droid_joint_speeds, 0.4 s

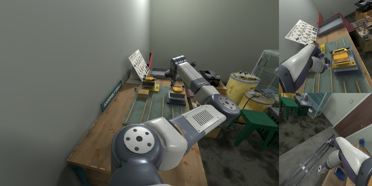R joints 97 15 -73 83 -120 94 -117, 625 1 271, 0 0 -100, 100 0 0, 96, tips 15 -12 123, 21 106 124, 4 106 125, -13 107 122, -28 104 102. L joints 82 22 76 79 -66 -65 -10, 388 799 178, 13 8 -99, -3 -100 -8, 6, tips 15 -32 125, 15 -60 126, 7 -45 63, -10 -43 56, -22 -42 51. Torso joints 666. Base. Head 83 31. Camera 61 89 550, 10 85 -52, 99 -12 0

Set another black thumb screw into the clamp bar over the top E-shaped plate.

[0.00, 0.00, 0.00, 0.00, 0.00, 0.00, 0.00, 0.00, 0.000, 0.000, 0.000, 0.000, 0.000, 0.000, 0.000, 0.000, 0.000, 0.000, 0.000, 0.000, 0.000, 0.000, 0.000, -0.01, -0.01, 0.01, 0.01, 0.01, 0.01, -0.01, 1.00, 0.000, 0.000, 0.000, 0.000, 0.000, 0.000, 0.000, 0.000, 0.000, 0.000, 0.000, 0.000, 0.000, 0.000, 0.000, 0.000, 0.000, 0.000, 0.000, 0.00, 0.00]
